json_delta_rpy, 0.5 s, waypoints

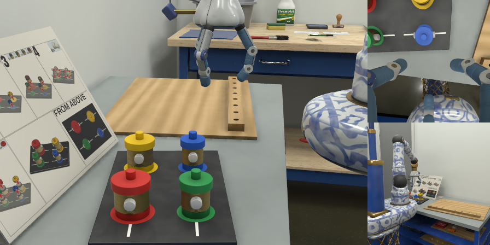R 405 162 201, 0 0 -100, -35 -94 0, 73, tips 0 -45 146, 39 22 146, -39 22 146. Base. Camera 313 980 399, 18 -92 -34, -98 -19 0

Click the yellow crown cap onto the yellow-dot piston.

{"arm": {"position": {"x": -1.5, "y": -0.8, "z": 0.4}, "rotation": {"roll": -0.3, "pitch": 0.4, "yaw": 0.0}, "thumb": {"thumb_x": 0.0, "thumb_y": 0.4, "thumb_z": 0.0}, "index": {"index_x": 0.6, "index_y": -0.1, "index_z": -0.1}, "middle": {"middle_x": -0.5, "middle_y": 0.6, "middle_z": -0.1}}, "base": {"forward": -0.1, "left": -0.1, "turn_left": 0.0}}
